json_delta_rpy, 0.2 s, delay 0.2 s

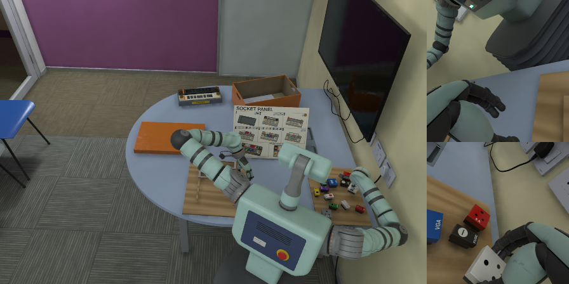R 626 -181 72, 1 0 -100, 100 -8 1, 38, tips 13 10 105, 19 61 105, 5 61 105. L 320 298 131, 0 0 -100, 17 99 0, 37, tips 13 -14 104, 20 -64 106, 5 -64 105. Base. Camera -717 -171 1419, 62 39 -68, 55 -84 2

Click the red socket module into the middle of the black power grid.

{"right": {"position": {"x": 0.1, "y": -0.1, "z": 5.4}, "grip": 0.29}, "left": {"grip": 0.47}}
